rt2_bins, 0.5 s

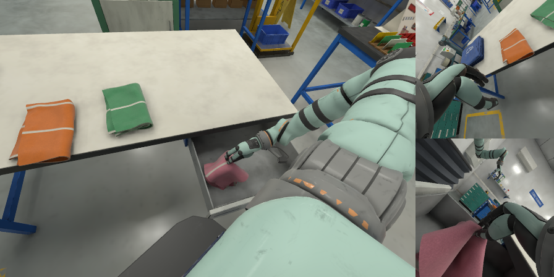R 238 -342 778, 22 47 -86, 36 78 51, 3, tips 12 29 105, 18 45 105, 2 44 107. L 430 239 1003, 0 0 -100, -100 0 0, 40, tips 13 -13 104, 18 -65 105, 3 -66 105. Base. Head -43 49. Camera 140 -54 1307, 34 -45 -83, -67 -73 12

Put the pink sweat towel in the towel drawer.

0 109 85 109 122 130 128 255 128 128 128 128 128 128 128 128 128 128 128 128 128 128 128 129 128 128 128 128 128 128 128 128 128 128 128 128 128 128
